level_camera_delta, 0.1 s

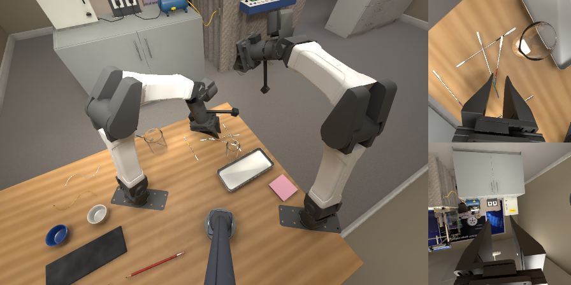R 98 385 622, -63 43 65, -69 8 -72, 40. L 17 573 429, 25 97 -5, -30 3 -95, 26. Camera 1453, 0 83 56, 100 0 0

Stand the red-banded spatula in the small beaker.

L505500499500500500500
